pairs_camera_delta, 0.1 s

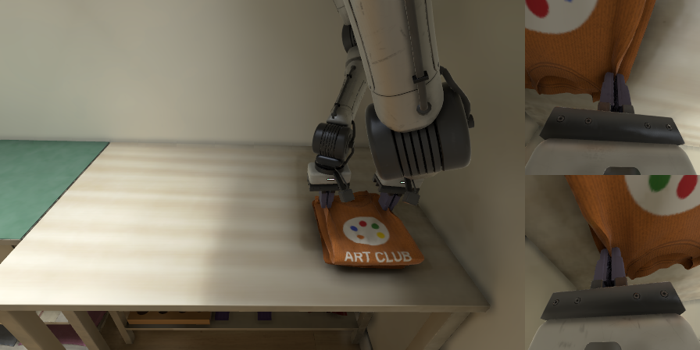R 322 72 720, -10 82 57, -99 -8 -6, 3. L 164 65 721, 4 82 57, -100 3 3, 3. Base. Camera 1308, 3 -82 -57

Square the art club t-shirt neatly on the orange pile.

R: position x=+0 y=-5 z=-2 rotation rx=+0.0 ry=-0.1 rz=+0.0 grip=-3 | L: position x=-1 y=-4 z=-2 rotation rx=+0.1 ry=-0.3 rz=+0.0 grip=-3 | base forward=+0 left=+0 turn_left=+0.0
